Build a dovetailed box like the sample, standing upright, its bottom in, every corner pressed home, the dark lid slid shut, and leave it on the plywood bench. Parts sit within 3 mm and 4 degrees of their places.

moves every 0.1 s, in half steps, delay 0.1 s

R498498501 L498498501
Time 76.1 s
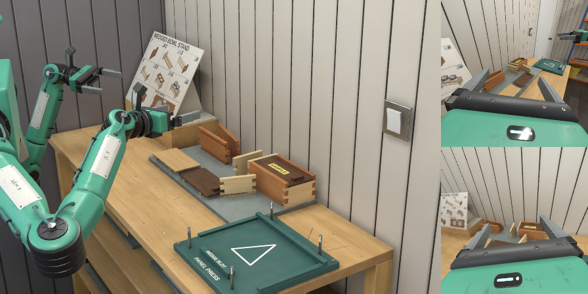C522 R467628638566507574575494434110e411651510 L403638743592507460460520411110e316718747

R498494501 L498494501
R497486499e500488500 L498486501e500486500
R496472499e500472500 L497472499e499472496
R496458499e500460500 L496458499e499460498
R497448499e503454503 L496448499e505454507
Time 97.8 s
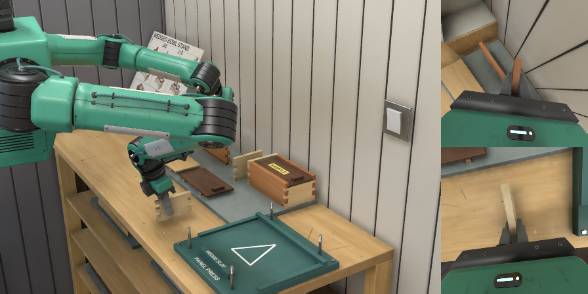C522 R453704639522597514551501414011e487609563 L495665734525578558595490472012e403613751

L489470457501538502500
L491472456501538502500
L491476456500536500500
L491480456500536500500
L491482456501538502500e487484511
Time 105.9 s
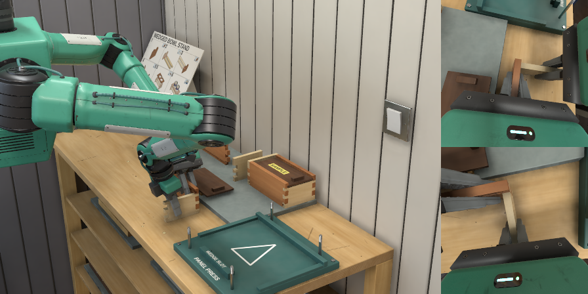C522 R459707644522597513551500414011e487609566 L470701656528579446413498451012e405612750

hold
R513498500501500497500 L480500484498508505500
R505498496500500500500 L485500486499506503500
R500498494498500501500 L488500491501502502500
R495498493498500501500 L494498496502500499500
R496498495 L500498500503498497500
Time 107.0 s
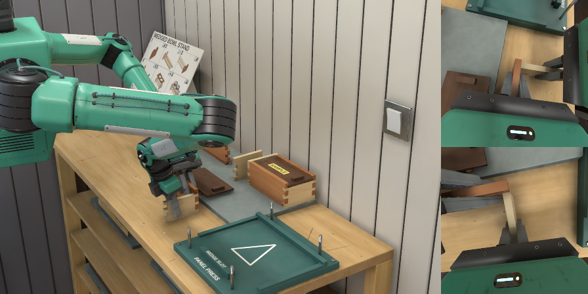C522 R458707643522597512551500414011e487609565 L470701656530579447414498449012e405612750

hold
R497498497 L501498502501500497500
R499498496499502503515 L498500501502500499514
hold
R499498498500500500500
hold
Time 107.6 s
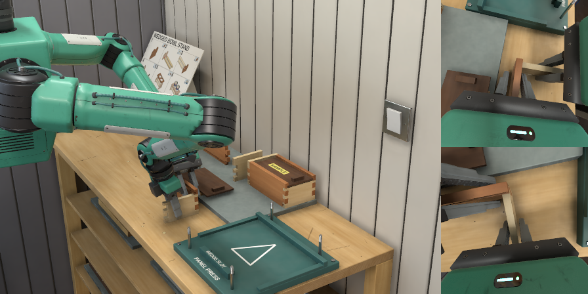C522 R458707643521597512550500413026e487609565 L470701656530580447414499450026e405612750

R497494499 L497494499
R492474494 L491478510
R487450492e506468494 L483458525
R480424492e508450493 L474436541500502500500
R479410495500496500500e507444491 L470426549500504500500
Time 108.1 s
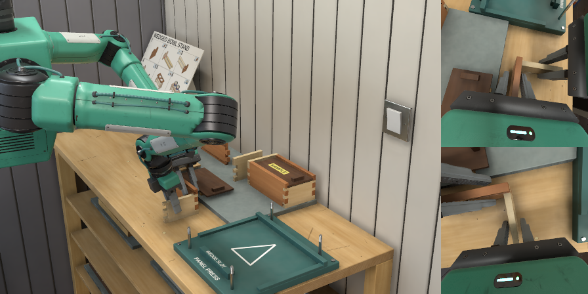C522 R457702642521597512550500414026e488606564 L469697659530580447414499449026e402609753

R486426507503484497500e505450496 L489440548504514501500
R493454522504472494503e503464503 L513466542511524502503
R500472530506466494500e501474508 L533484535513532502500
R503478533507464495500e499478509 L538494529513534502500
R501480534509464495500e500478506 L536498525511534502500
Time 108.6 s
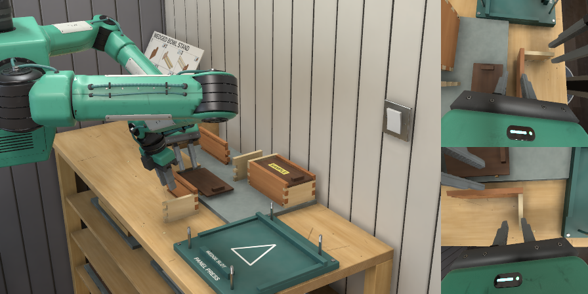C522 R454686646522596519565500424029e489594564 L469685671521583448407501464029e397599758

R497480535509464495505 L536498524513534502503
R497482533508464493500 L535500526513534502500
R499482532508466493500 L537498527513534502500
R499486532507466495500 L538500529513534500500
R499488532508466497500e498484507 L540498529515534499500
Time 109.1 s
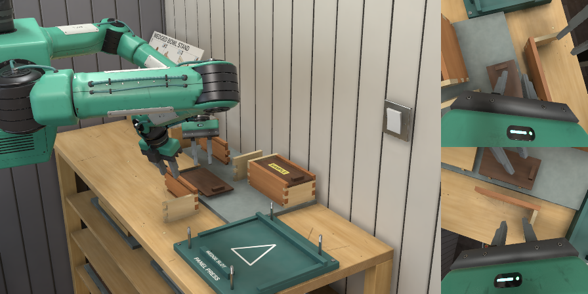C522 R455682655518593532586501449034e489589566 L479685679504589454400502495032e405601752

R499492534509464497500e498486507 L538498529515534499500
R499494532509464497500e499488504 L540496529514534497500
R496498531510466499500e498494507 L538498529511534496500
R497500533510466499500 L540498529513534495500
R497504533510464499500 L540500529513534495500
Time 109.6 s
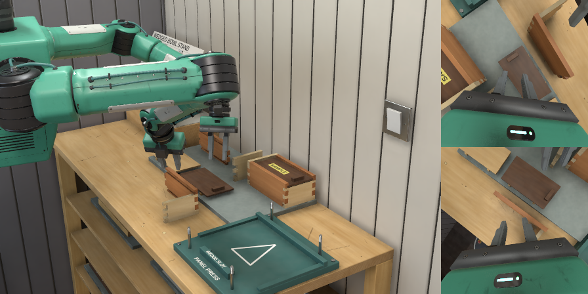C522 R455680665508590544598501479034e488586568 L490684687492593465404502527032e415600744

R496504531510464499500 L540496530513534493500
R496508531509466501500 L540496530513534493500
R494512532509466501500 L540498530513534493500
R494514532511464500500 L542498528512534492500
R495514529511464502500e495506523 L542498530512534492500
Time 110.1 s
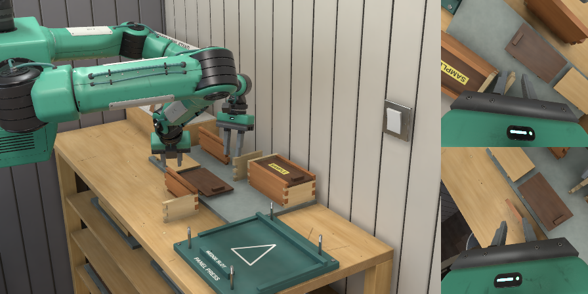C522 R454682674493586551599502512034e487584573 L501684695488597478417502556032e424601734

R495514529509466501500e500532511 L540496530512534492500
R495514527509468501500e503558497 L540498529512532492500
R495512523509470501500 L536498524510528492500
R496510518509474501500 L529498522508524493500
R496506514506480500500 L520496516507518495500
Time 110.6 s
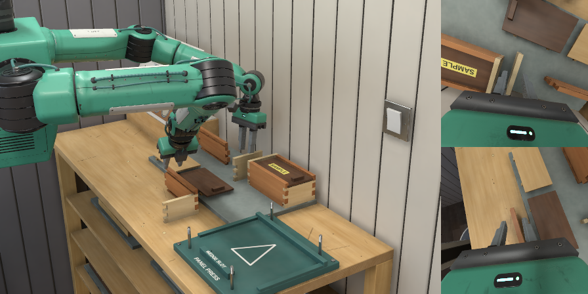C522 R454687682475581553591501541034e487593575 L513685703490599491437501578032e430601725

R494504508504486499500 L512496509505512496500
R495500504 L505498502
L501498502
L497498499500500500500
hold
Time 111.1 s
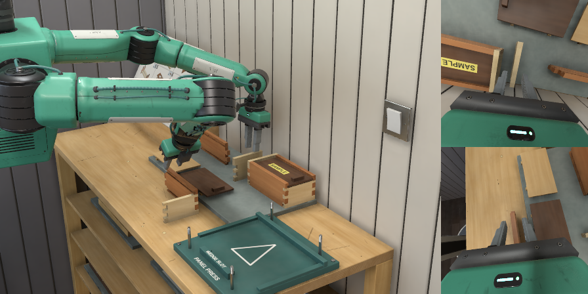C522 R453688684469579553586500550034e487600574 L516684706492600495445500584032e432602722

hold
R494518500 L503516501502500499500
R487538500 L506534504
R489550500 L503548501
R497550499500500500500 L500550500
R499542498 L497552499
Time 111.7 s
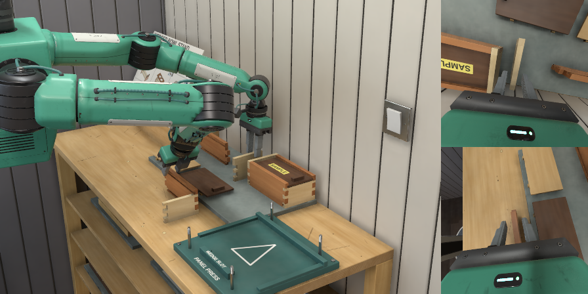C522 R452695685469579553586500551034e486605576 L518691707492600495445500584032e433606719

R497530497 L497548497
R497516497 L495538498
R497504499500500500500 L495528498
L496514499
hold
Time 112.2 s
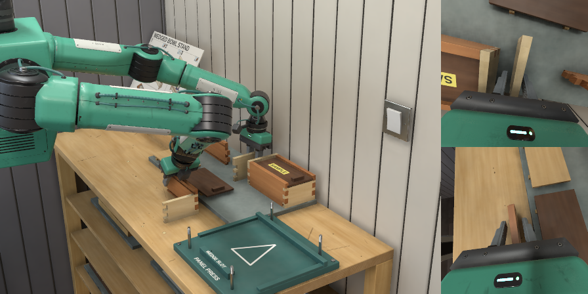C522 R452702685469579553586500551034e485611576 L518703706492600495445500584032e434614714

L497496499
R497498499500500500466 L497496499500500500468
hold
hold
hold
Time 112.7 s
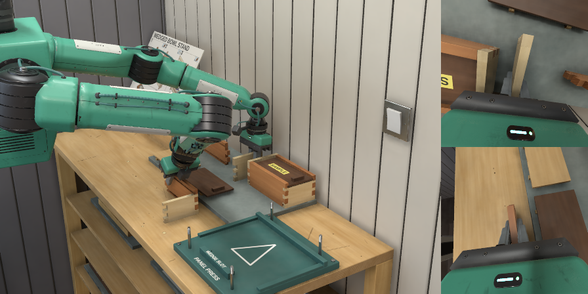C522 R452702685469579553586500551011e485611576 L518703707492600495445500584011e434615713

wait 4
L496496499
hold
hold
hold
L488470502501498497500
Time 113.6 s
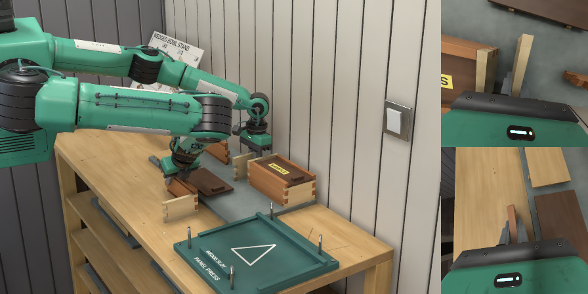C522 R452702685469579553586500551011e485611576 L518703707492600495445500584011e434615713

L480448509501494497500
L467444514500482500500e477454555
L453454510498470501500e474456558
L448462510498462501500e462464562
L446468510498462501500e464470555
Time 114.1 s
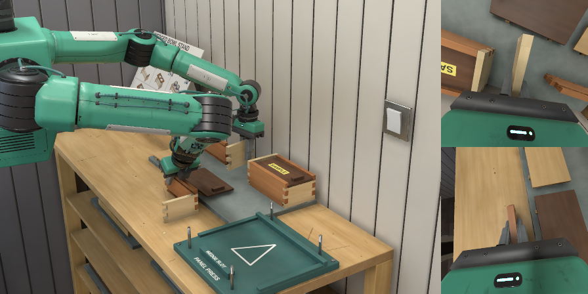C522 R452702685469579553586500551011e485611576 L510693709494600495433500574011e429605727

L446472508498462501500e466472548
L448470508500462500500e461476547
L448472508500462500500e464480542
L448472508498462501500
L450470509498462501500
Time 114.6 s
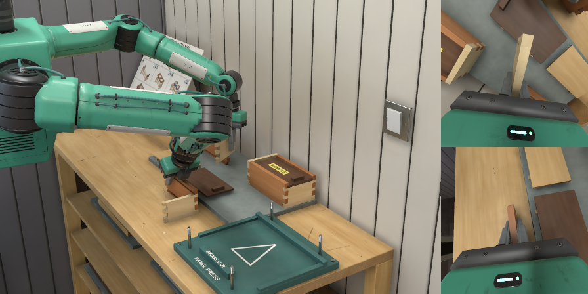C522 R452702685469579553586500551011e485611576 L496686712497600493411500546011e417596742

L446474508501464502500
L448472508500464500500
L450474507500462500500
L449474505500462500500
L450476503498462501500
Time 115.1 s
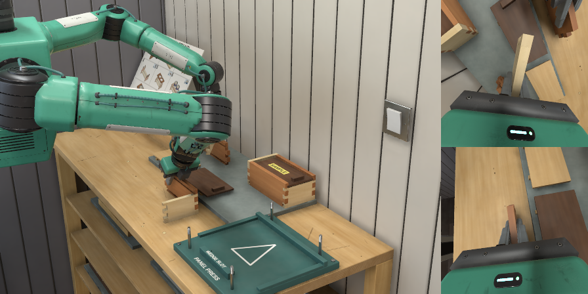C522 R452702685469579553586500551011e485611576 L483679715500600492401501513011e405589753

L452476502498462501500e465478521
L451480500501462502500e468478518
L453480498500464500500
L452484496500464500500
L451488494500462500500
